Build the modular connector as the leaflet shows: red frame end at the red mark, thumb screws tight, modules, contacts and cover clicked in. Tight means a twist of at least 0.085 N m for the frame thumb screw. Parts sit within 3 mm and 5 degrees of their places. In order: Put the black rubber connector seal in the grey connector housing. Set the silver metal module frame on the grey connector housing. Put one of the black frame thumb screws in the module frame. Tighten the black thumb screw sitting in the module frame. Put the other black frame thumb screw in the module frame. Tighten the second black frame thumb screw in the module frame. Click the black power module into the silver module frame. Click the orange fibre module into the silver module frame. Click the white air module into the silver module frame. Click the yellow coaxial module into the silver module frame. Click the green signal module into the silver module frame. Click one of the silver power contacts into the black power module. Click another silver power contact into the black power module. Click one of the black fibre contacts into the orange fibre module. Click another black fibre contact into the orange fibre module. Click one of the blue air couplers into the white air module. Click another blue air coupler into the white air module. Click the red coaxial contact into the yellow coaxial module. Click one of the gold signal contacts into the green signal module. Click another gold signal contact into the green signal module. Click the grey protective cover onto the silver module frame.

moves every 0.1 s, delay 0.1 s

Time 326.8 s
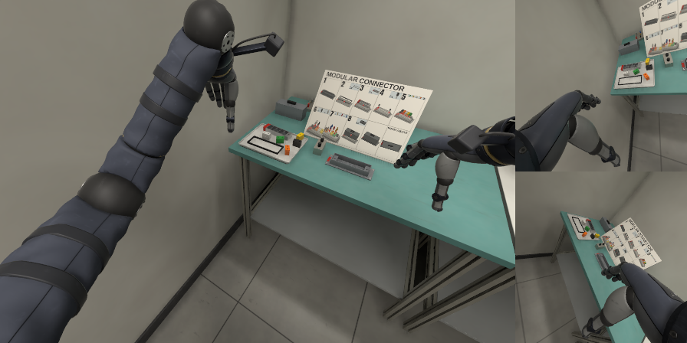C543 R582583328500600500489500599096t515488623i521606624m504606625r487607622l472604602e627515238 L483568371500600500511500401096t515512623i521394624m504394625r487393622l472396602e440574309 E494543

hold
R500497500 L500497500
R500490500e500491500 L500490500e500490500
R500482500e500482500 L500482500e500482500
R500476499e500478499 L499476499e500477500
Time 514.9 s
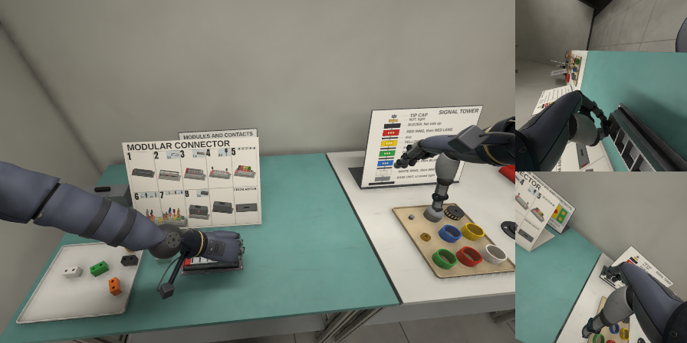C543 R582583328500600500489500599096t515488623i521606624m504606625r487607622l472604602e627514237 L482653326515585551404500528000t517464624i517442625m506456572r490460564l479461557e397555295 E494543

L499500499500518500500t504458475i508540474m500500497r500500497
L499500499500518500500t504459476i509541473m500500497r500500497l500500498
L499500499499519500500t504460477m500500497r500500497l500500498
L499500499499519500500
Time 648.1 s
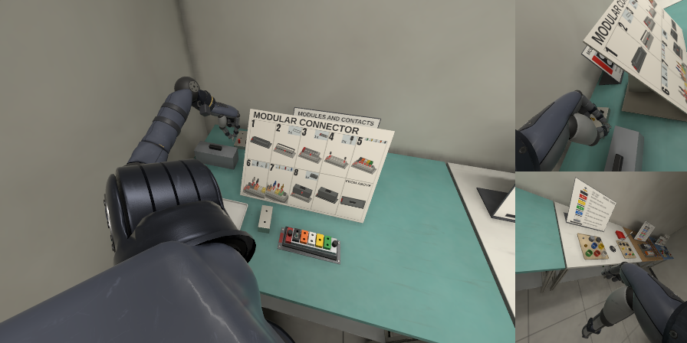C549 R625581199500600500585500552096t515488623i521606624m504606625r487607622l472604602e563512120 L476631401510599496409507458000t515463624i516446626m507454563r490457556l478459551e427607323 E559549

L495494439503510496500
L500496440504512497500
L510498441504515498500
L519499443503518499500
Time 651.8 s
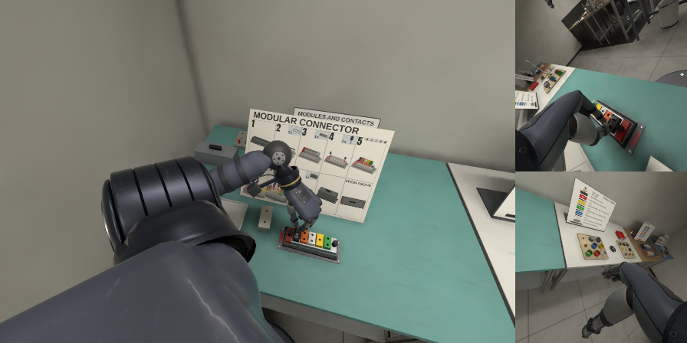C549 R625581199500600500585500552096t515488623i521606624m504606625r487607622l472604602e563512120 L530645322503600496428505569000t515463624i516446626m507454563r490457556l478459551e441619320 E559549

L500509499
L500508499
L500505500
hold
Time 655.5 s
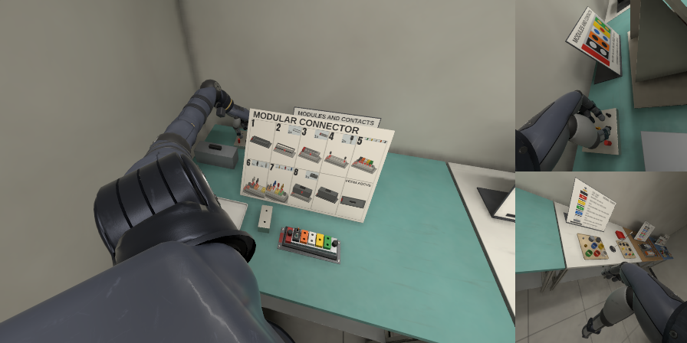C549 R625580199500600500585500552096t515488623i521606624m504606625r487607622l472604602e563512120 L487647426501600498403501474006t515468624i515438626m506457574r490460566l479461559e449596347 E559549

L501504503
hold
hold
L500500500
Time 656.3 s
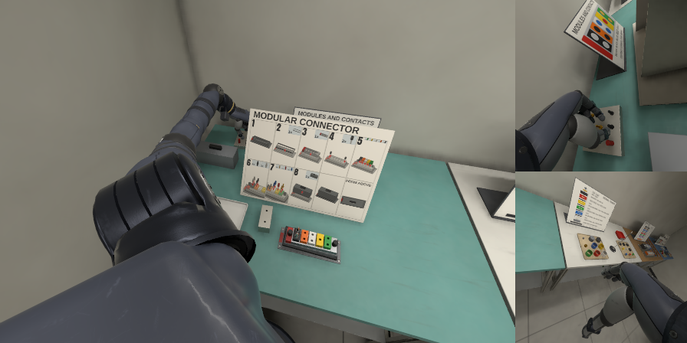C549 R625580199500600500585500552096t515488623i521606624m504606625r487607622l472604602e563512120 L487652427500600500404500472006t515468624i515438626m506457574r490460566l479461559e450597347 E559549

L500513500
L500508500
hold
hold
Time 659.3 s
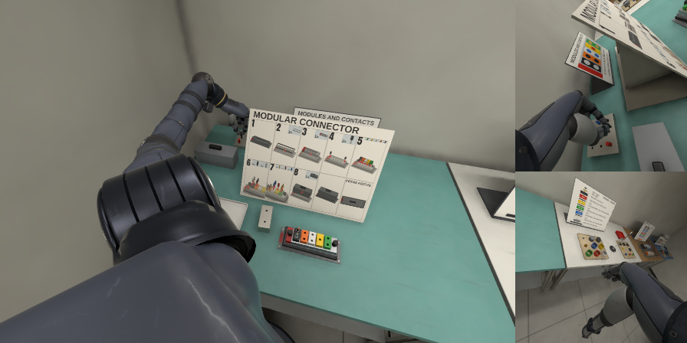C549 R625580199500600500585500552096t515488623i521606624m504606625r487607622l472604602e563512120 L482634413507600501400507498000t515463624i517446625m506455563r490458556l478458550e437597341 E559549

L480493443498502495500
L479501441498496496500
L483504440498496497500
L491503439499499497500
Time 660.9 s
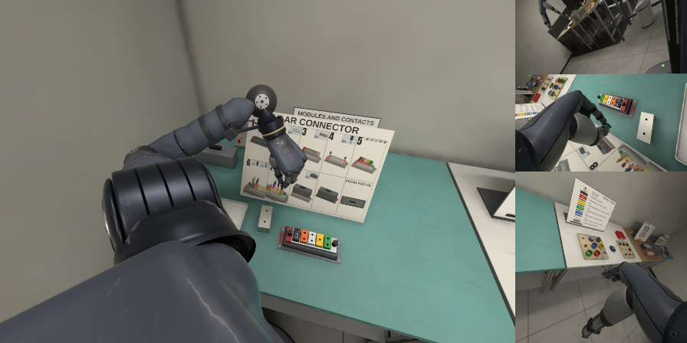C549 R625581199500600500585500552096t515488623i521606624m504606625r487607622l472604602e563512120 L521620338505600505448498585000t515463624i517446625m506455563r490458556l478458550e438596341 E559549

L529525460499529502500e547515513
L524535458497528502500
L519539461497525502500
L512534471497518501500
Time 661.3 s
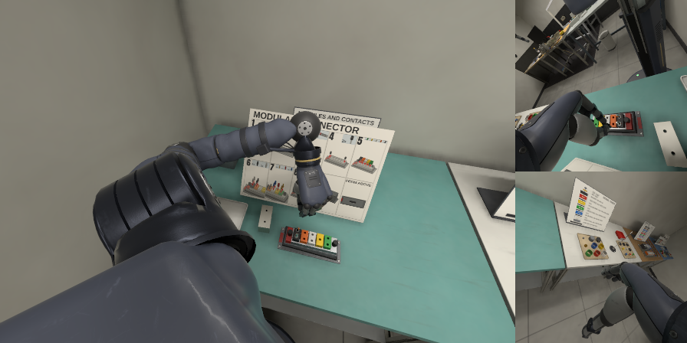C549 R625581199500600500585500552096t515488623i521606624m504606625r487607622l472604602e563512120 L532634321501600501486499599000t515463624i517446625m506455563r490458556l478458550e456605343 E559549

L506527482498511500500
L502517491499506500500
L501508496
L501502499
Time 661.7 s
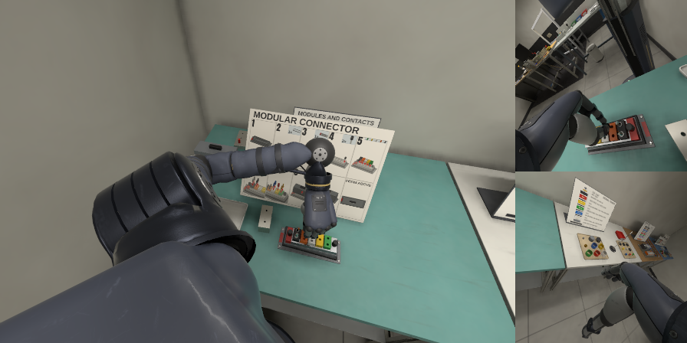C549 R625580199500600500585500552096t515488623i521606624m504606625r487607622l472604602e563512120 L534642316501600499498501600000t515463624i517446625m506455563r490458556l478458550e461609341 E559549

hold
hold
hold
L499502500499500500500
L499503500498500500500
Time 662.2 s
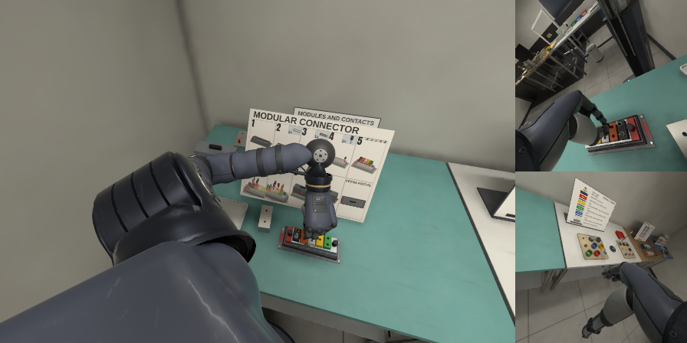C549 R625581199500600500585500552096t515488623i521606624m504606625r487607622l472604602e563512120 L534642316501600498497502600000t515463624i517446625m506455563r490458556l478458550e460610341 E559549

L500504500
L500505499
hold
L500501500
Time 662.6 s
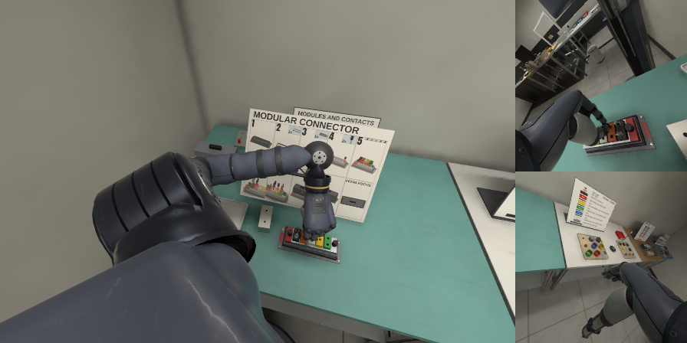C549 R625581199500600500585500552096t515488623i521606624m504606625r487607622l472604602e563512120 L534644315501600497497503600000t515463624i517446625m506455563r490458556l478458550e460610340 E559549

hold
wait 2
L500504500
L500508500
L500509500
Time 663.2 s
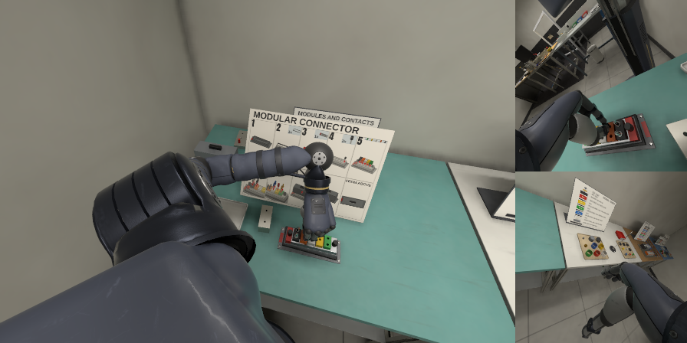C549 R625581199500600500585500552096t515488623i521606624m504606625r487607622l472604602e563512120 L534646316501600497497503600000t515463624i517446625m506455563r490458556l478458550e460610340 E559549

L500508500
L500505500
L500503500
L500500500
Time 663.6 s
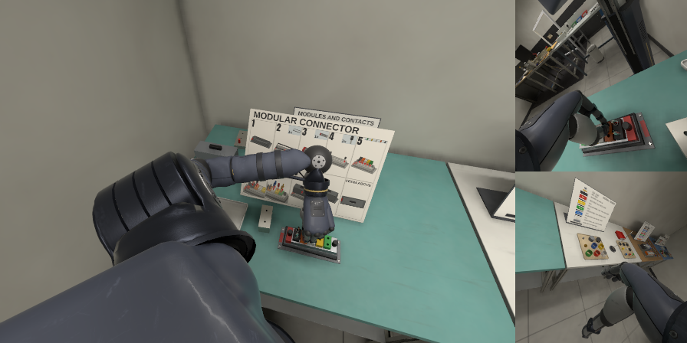C549 R625581199500600500585500552096t515488623i521606624m504606625r487607622l472604602e563512120 L534647316501600497497503600000t515462624i517446625m506455563r490458556l478458550e460611340 E559549

L500498500
L500497500
hold
L500498500
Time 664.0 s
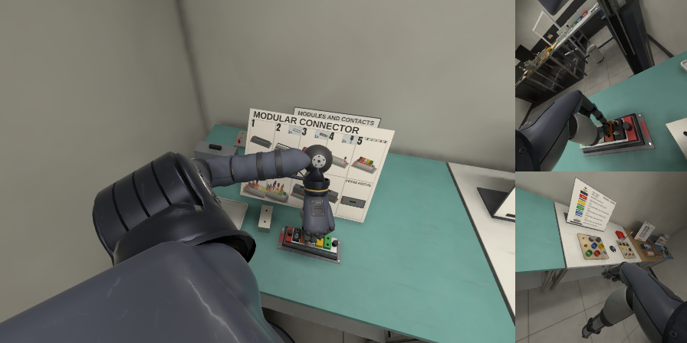C549 R625580199500600500585500552096t515488623i521606624m504606625r487607622l472604602e563512120 L534647316501600497497503600000t515463624i517446626m506455563r490458556l478458550e460611340 E559549

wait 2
L500498500t501495498i501506498
L500495500t500501500i500501500
L499481502500499500500t500502500i500499500
L497467507500496500500t500502500i500497500
L492462521501488501500t500505500i499493500m500500502r500501502l500501501
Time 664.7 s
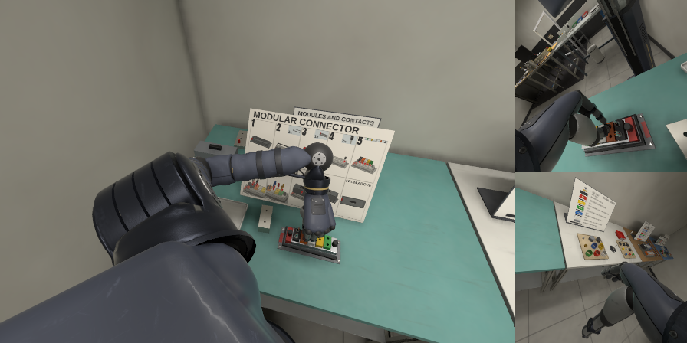C549 R625581199500600500585500552096t515488623i521606624m504606625r487607622l472604602e563512120 L534641316501600497496503600000t515464624i517446626m506455563r490458556l478458550e459608342 E559549

L486462535503479501500t500503500r500501504l500501503
L482462543503474501500i499496500m500501507l501502506e467470510
L482462544503473501500m500501504r500501506l501501503
L483462543503473501500m500502505l500500502
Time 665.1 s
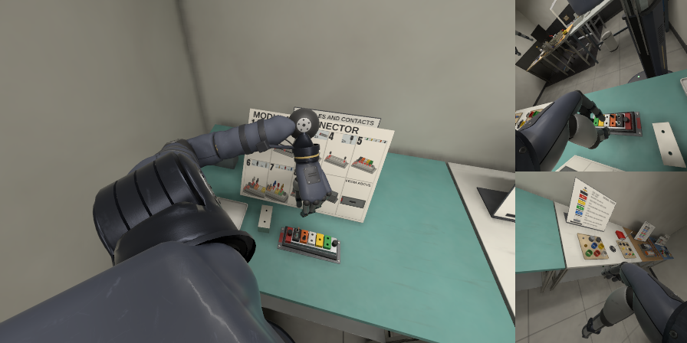C549 R625581199500600500585500552096t515488623i521606624m504606625r487607622l472604602e563512120 L528624331500600501465499594005t515468624i516439626m506456568r490459560l478460555e446596346 E559549

L482462543503473500500m500501504r500500505l500500502e473476500
L478466544503472499500r500500502e475491491
L473470544503471498500r500500502e480504485
L466477544502470497500m500499502l501500502e483516479
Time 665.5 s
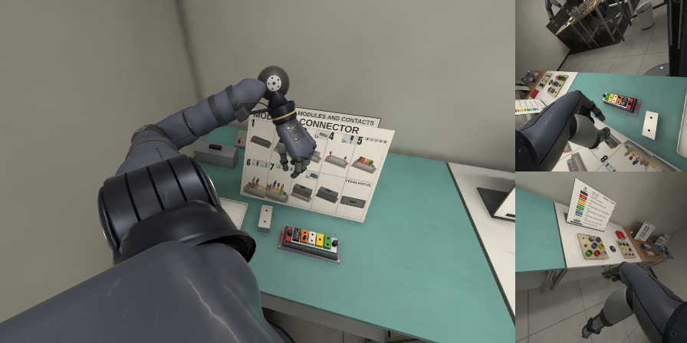C549 R625581199500600500585500552096t515488623i521606624m504606625r487607622l472604602e563512120 L520611348500600504434497575005t515468624i516438626m506458572r490460565l478460557e437590345 E559549

L459485543500469496500
L453494539499469495500e480520471
L449501536498470494500l500501501e479517469
L448505535498471494500e484518469
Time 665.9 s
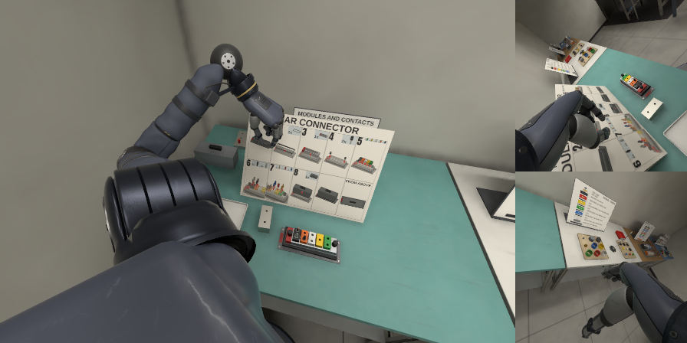C549 R625581199500600500585500552096t515488623i521606624m504606625r487607622l472604602e563512120 L501603368506600505406503534005t515468624i516438626m506457574r490460566l479460559e427600331 E559549

L448508535497472494500
L454514538495473496500
L463520543494474497500
L478527548494479500500
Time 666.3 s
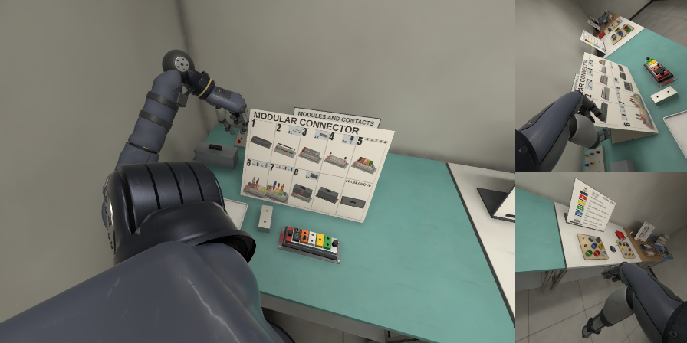C549 R625581199500600500585500552096t515488623i521606624m504606625r487607622l472604602e563512120 L481607384513599503401513493005t515468624i515438626m506457574r490460566l478461560e425605323 E559549

L494532550495484503500
L509536549495490506500
L520538547496495507500e521486532
L526538544497498507500e527485534
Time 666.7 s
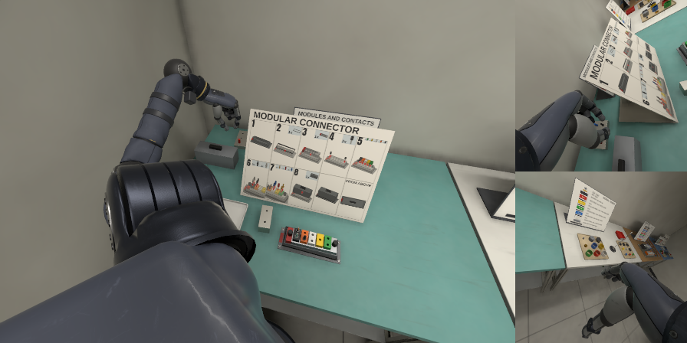C549 R625581199500600500585500552096t515488623i521606624m504606625r487607622l472604602e563512120 L479620404508600496404507471005t515468624i515438626m506457574r490460566l478461560e431600334 E559549

L527539542498500506500
L526543537501502505500
L525545530504505503500
L522540519505507501500
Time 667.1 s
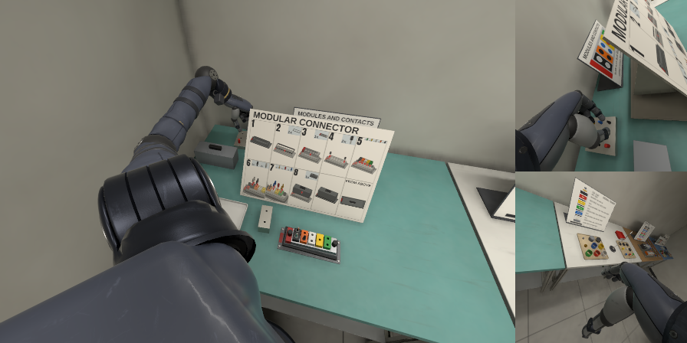C549 R625581199500600500585500552096t515488623i521606624m504606625r487607622l472604602e563512120 L489637421501600494404499472005t515468624i515438626m506457574r490460566l478461560e445595346 E559549

L517532510505507500500
L511520504505505500500
L505509502
L502503501
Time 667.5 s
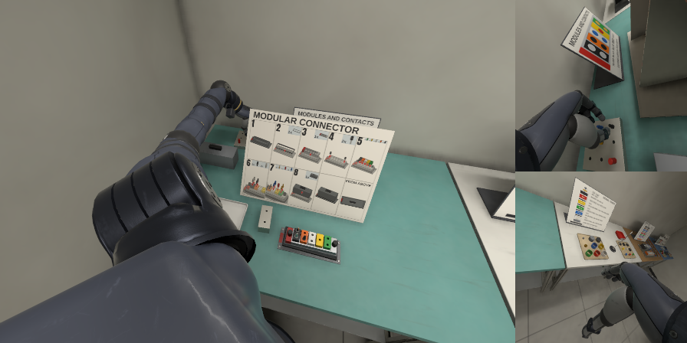C549 R625581199500600500585500552096t515488623i521606624m504606625r487607622l472604602e563512120 L495648425500600499402500480005t515468624i515438626m506457574r490460566l478461560e452596348 E559549

hold
hold
hold
L500508500500501500500
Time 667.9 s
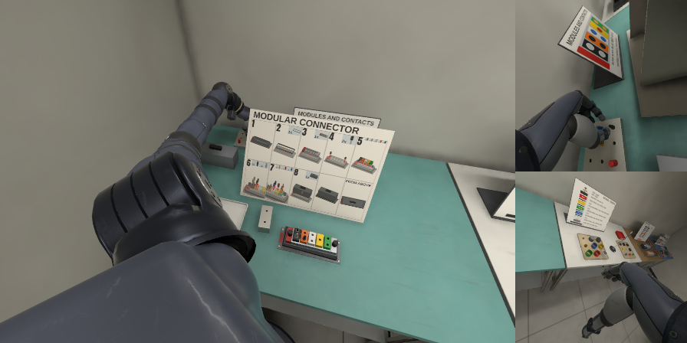C549 R625581199500600500585500552096t515488623i521606624m504606625r487607622l472604602e563512120 L495649426500600500402500480005t515468624i515438626m506457574r490460566l478461560e453596348 E559549

L500515500
L501516500
L501513500
L500508500
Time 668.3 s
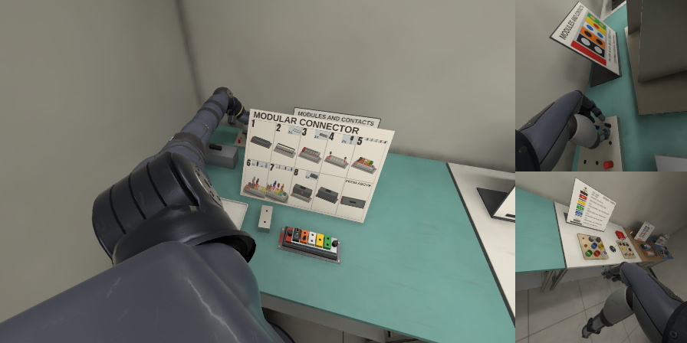C549 R625581199500600500585500552096t515488623i521606624m504606625r487607622l472604602e563512120 L496655426500600500402500481005t515468624i515438626m506457574r490460566l478461560e456598348 E559549

hold
hold
hold
Lt500496500i501506500
hold
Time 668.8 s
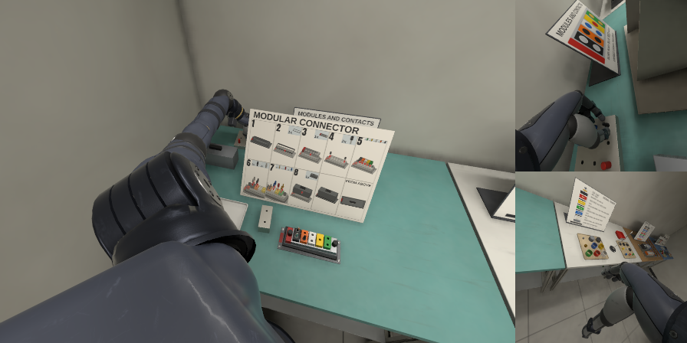C549 R625581199500600500585500552096t515488623i521606624m504606625r487607622l472604602e563512120 L495656426500600500402500481004t515467624i516440626m506457574r490460566l478461560e456598348 E559549

Li501506500
Lt500497500i501506499
Lt500497500
Lt500499500i500503499
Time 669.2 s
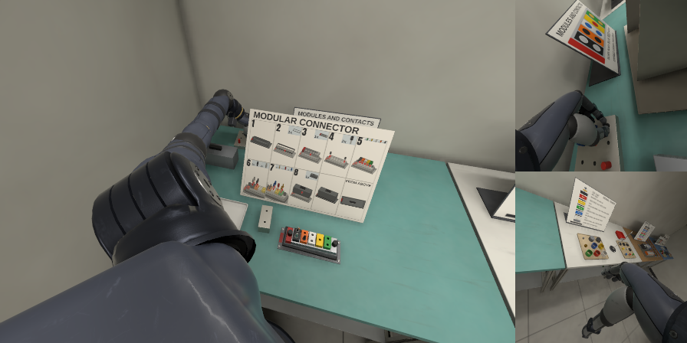C549 R625581199500600500585500552096t515488623i521606624m504606625r487607622l472604602e563512120 L495656426500600500402500481000t515464625i517445626m506457574r490460566l478461560e456598349 E559549

Lt501494498i501507498m500500498r500500498l501500499
Lt501490496i501511496m500500497r500500497l501500497
L500498500t501489496i502511496m500500497
L500494500t501489496i502512495m500500497r500500497l501500497
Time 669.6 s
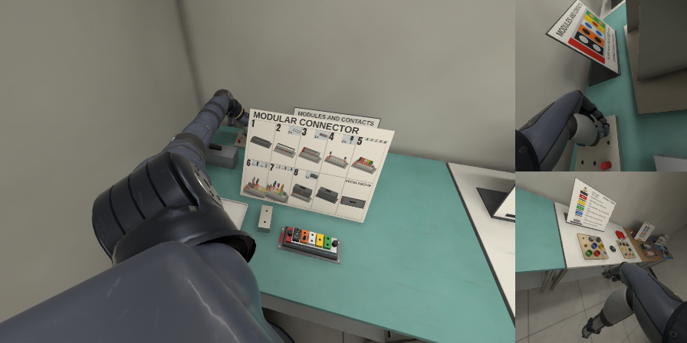C549 R625581199500600500585500552096t515488623i521606624m504606625r487607622l472604602e563512120 L495655426500600500402500481000t515463624i516446626m506457571r490460564l479461557e456598348 E559549

L500491500i502512496m500500497r500500497
L500488500m500500497r500500497l501499498
L500490500m500500497r500500497l500500498
L500494500
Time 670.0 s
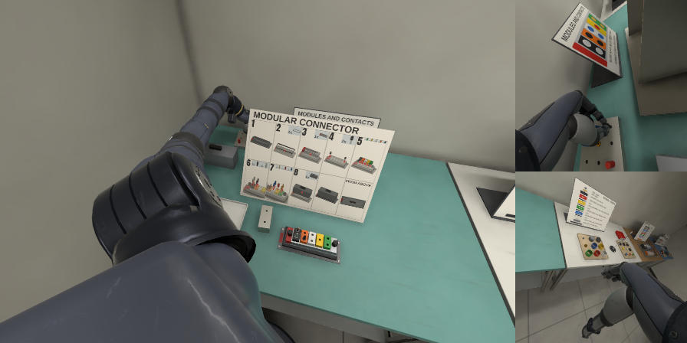C549 R625581199500600500585500552096t515488623i521606624m504606625r487607622l472604602e563512120 L495651426500600500402500481000t515463624i516446626m506456568r490460561l479460555e455597348 E559549

L500498500m500500497r500499497l500500498
hold
Lm500500497l500499498
hold
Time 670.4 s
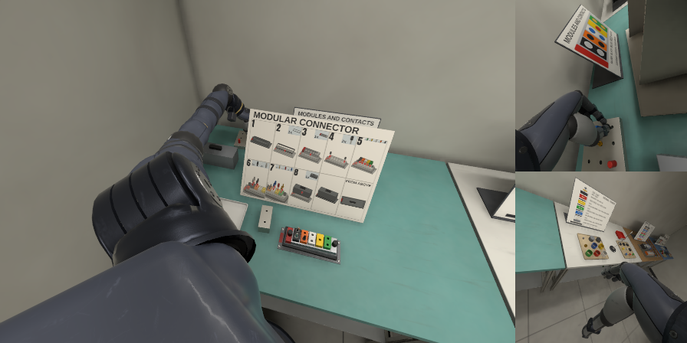C549 R625581199500600500585500552096t515488623i521606624m504606625r487607622l472604602e563512120 L495651426500600500402500481000t515463624i516446626m506456564r490459557l478460552e454597349 E559549

Lm500499498r500499499l500499499
L496492496500503499500
L489479489500508498500
L481468481499514496500r500499499l500499500
L473464473499520495500
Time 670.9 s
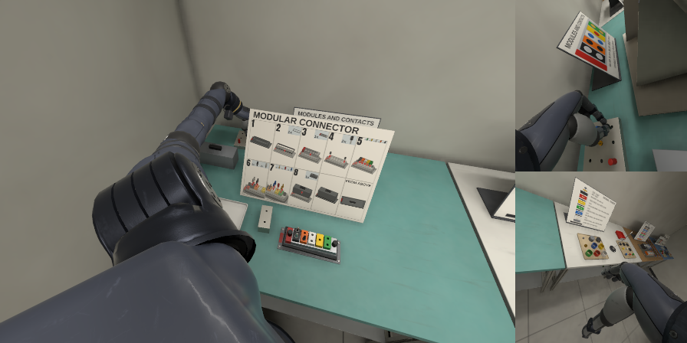C549 R625581199500600500585500552096t515488623i521606624m504606625r487607622l472604602e563512120 L492645423502600500401502489000t515463624i516446626m506455563r490458557l478459551e448595347 E559549

L470467466499520494500
L471473459499514494500
L475484452499504494500
L479495447498493495500
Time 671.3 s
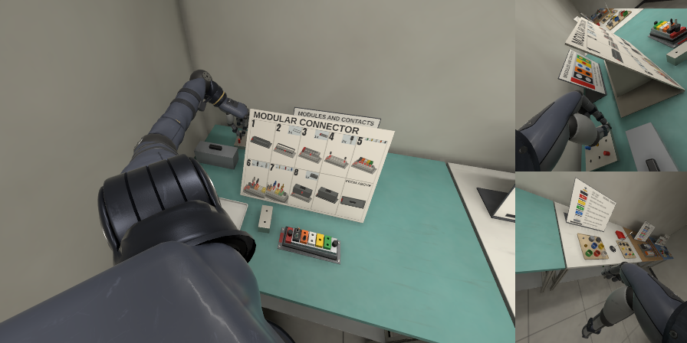C549 R625581199500600500585500552096t515488623i521606624m504606625r487607622l472604602e563512120 L482633410509600499401510511000t515463624i516447626m506455563r490458556l478458551e437595341 E559549

L482502444497485497500
L486506443496482497500
L493506442497485498500
L504504443498492498500
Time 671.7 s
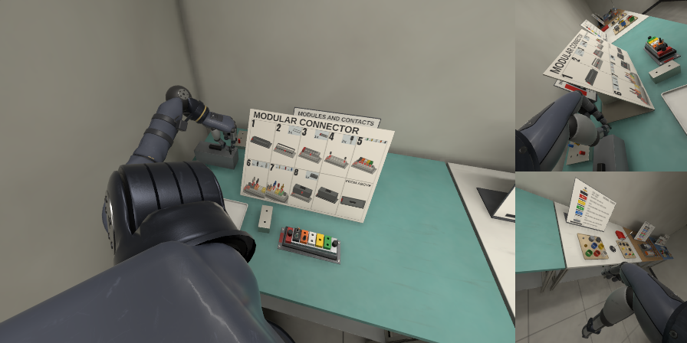C549 R625581199500600500585500552096t515488623i521606624m504606625r487607622l472604602e563512120 L475632387516599499401515494000t515463624i516447626m506455563r490458556l478458551e426610317 E559549

L517502447500501499500
L530499452501511501500
L539496459502519502500
L546494465503525502500
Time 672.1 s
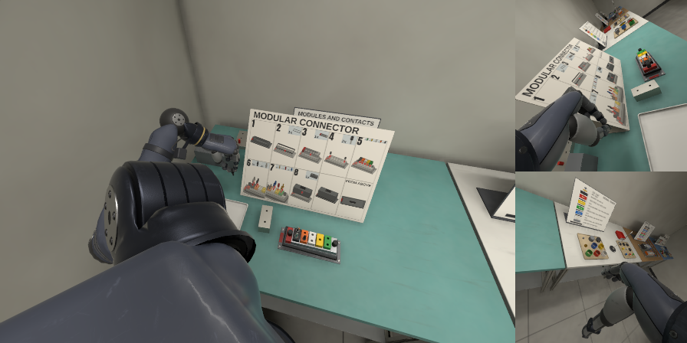C549 R625581199500600500585500552096t515488623i521606624m504606625r487607622l472604602e563512120 L484633362515599499401515497000t515463624i516447626m506455563r490458556l478458551e424617298 E559549

L550493469504528502500
L550492470503529503500
L550492470503529503500e518495542
L550494469502529502500e525495544
